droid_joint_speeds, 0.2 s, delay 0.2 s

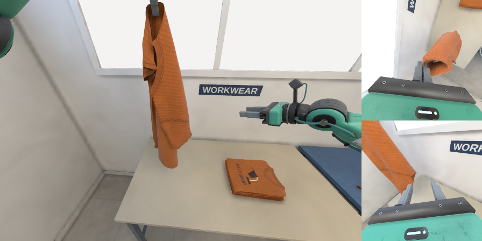R joints 74 82 -58 126 -89 35 -172, 568 -289 642, 72 60 -35, 64 -77 -1, 50. L joints 135 11 -82 55 93 -103 -45, 645 56 966, 57 -1 -82, -82 1 -57, 2. Torso joints 874. Base. Head -2 33. Camera 144 -7 885, 83 -2 -55, -3 -100 0

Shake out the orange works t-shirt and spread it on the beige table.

[-0.02, 0.06, 0.00, 0.01, 0.07, -0.05, -0.07, 0.54, -0.37, 0.37, -0.13, 1.06, -0.17, 0.35, 0.65, 1.00, 0.005, 0.000, 0.000, 0.00, 0.00, 0.00]
